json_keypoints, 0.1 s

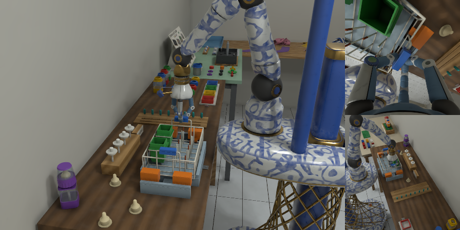R 379 19 140, -1 3 -100, 7 -100 -3, 10, tips 0 -18 145, 4 10 142, -5 10 141. Base. Camera 121 1182 686, 23 -88 -41, -97 -24 -1
{"arm": {"points": [379.8, 15.8, 259.5, 377.7, 34.2, 140.0, 379.9, 3.9, 139.2], "thumb": [0.0, -17.7, 144.9], "index": [4.0, 9.9, 141.7], "middle": [-5.4, 9.8, 141.0]}, "base": [0.0, 0.0, 0.000]}

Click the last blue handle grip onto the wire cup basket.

{"arm": {"points": [379.5, 15.1, 261.9, 377.5, 32.8, 142.3, 379.6, 3.6, 141.6], "thumb": [0.0, 1.2, 134.9], "index": [-11.9, -3.2, 128.7], "middle": [9.6, -3.3, 129.0]}}
